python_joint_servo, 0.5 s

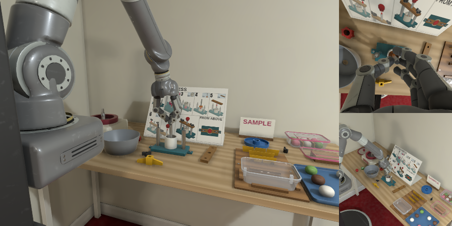R joints 5 17 -10 125 3 23 54, 555 -128 156, 31 -8 -95, 11 -99 12, 10, tips 0 -15 176, 30 1 177, 0 18 179, -30 6 177. Torso joints 779. Base. Camera -242 -390 355, 93 31 -21, 32 -95 1
arm.servo_j([0.088, 0.299, -0.181, 2.184, 0.058, 0.400, 0.945])
arm.gripper.move(0.010)
arm.move_thumb(0.000, -0.015, 0.176)
arm.move_index(0.030, 0.001, 0.177)
arm.move_middle(0.000, 0.018, 0.179)
arm.move_ring(-0.030, 0.006, 0.177)
torso.move(0.779)
base.move(0.000, 0.000, 0.000)

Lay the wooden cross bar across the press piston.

arm.servo_j([0.134, 0.247, -0.211, 2.183, 0.021, 0.506, 0.877])
arm.gripper.move(0.043)
arm.move_thumb(0.000, -0.036, 0.176)
arm.move_index(0.030, 0.031, 0.177)
arm.move_middle(0.000, 0.037, 0.178)
arm.move_ring(-0.030, 0.031, 0.178)
